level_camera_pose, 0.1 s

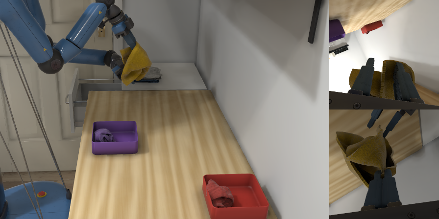R -110 497 1660, 49 85 16, 16 -27 95, 4. L -106 657 1704, 58 11 -81, 73 -51 46, 36. Base. Camera 1590, 1 43 90, 100 -3 0
R472624665549585516516473595004 L473664676558511419573449546036 B500500500

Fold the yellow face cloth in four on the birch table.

R472624665549585516516473595000 L473664676558511419573449546027
